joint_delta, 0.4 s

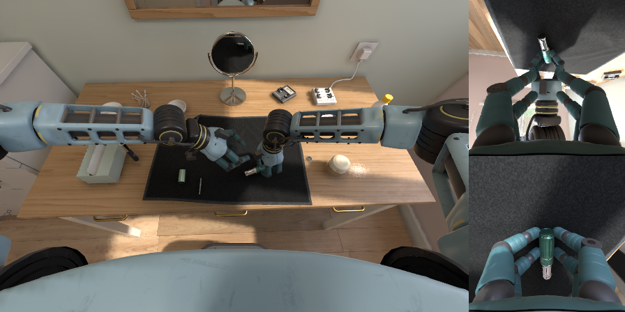R joints 78 34 -108 102 -107 68 52, 417 -111 22, 0 -1 -100, -93 -36 0, 16, tips 19 -16 130, 19 16 131, -19 16 131, -19 -17 130. L joints 84 45 -107 120 -101 30 85, 399 -14 142, 12 -68 -72, 98 18 0, 30, tips 19 23 131, 19 -23 131, -19 -23 131, -19 24 131. Torso joints 685. Base. Head 0 60. Camera 120 0 618, 49 0 -87, 0 -100 0

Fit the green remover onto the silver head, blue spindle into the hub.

R500500500500500500500485t499521490i500465478m500465479r500534479 L495507502501504485488500t500500500i500500500m500500500r500500500 B500500500 E499500
